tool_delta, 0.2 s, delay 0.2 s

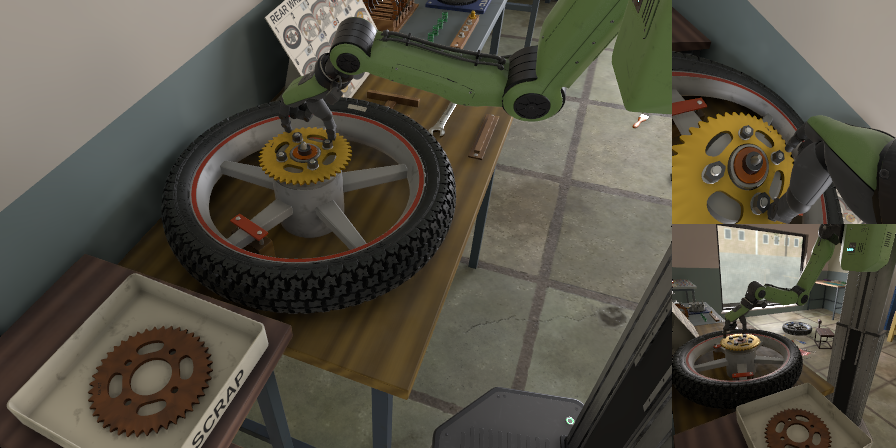R -85 600 869, 6 99 12, -91 0 42, 50, tips 9 4 124, 15 93 126, 6 44 74, -10 40 66. Base. Camera 777, -4 70 71, 100 6 0

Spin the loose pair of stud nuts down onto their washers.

R517497499500503500508t505492500i500500500m500500500r500500500 B500500500
